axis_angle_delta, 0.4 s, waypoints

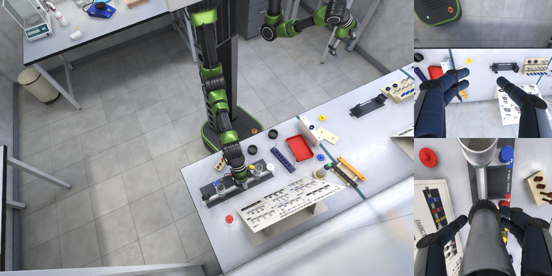R 527 -444 114, -1 0 -100, -97 26 1, 55, tips 0 -36 145, 12 37 147, -12 36 146. L 448 323 386, 20 5 -98, 34 93 12, 48, tips 0 33 145, 12 -32 147, -12 -32 146. Base. Camera 764 -712 1218, -42 24 -87, 65 75 -10

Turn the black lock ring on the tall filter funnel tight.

right position: -0.1 0.0 0.0; rotation: 0.00 0.00 1.00 47.2; gripper: 6.2; thumb: 0.0 -0.3 0.0; index: 0.0 0.2 0.0; middle: 0.0 0.4 0.0
left position: 0.0 0.0 0.0; gripper: 4.8; thumb: 0.0 0.0 0.0; index: 0.0 0.0 0.0; middle: 0.0 -0.1 0.0
base: 0.0 0.0 0.0
